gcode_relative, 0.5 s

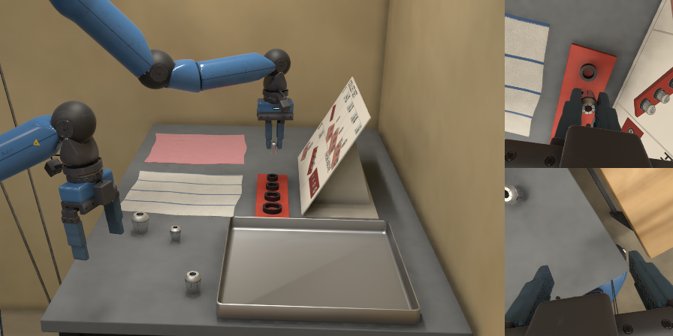R 448 -109 151, 12 4 -99, 0 -100 -4, 94. L 484 611 122, 0 0 -100, 87 49 0, 19. Base. Camera 1152 -959 711, -39 84 -36, 90 43 1

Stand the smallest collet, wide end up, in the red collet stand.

T1 G91 G1 X0.2 Y0.1 Z-24.2
T2 G91 G1 X0.3 Y0.2 Z-23.9 A0.0 B0.0 C0.0 S9.6
